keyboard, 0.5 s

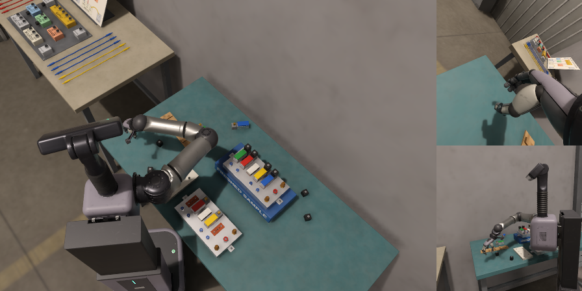R -361 1380 877, -1 100 0, -74 -1 68, 36, tips 13 15 104, 20 64 106, 6 64 105, -8 34 55. Base. Camera 2323, 3 86 51, 100 -4 0

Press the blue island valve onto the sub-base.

> d129 w26 e10 x1
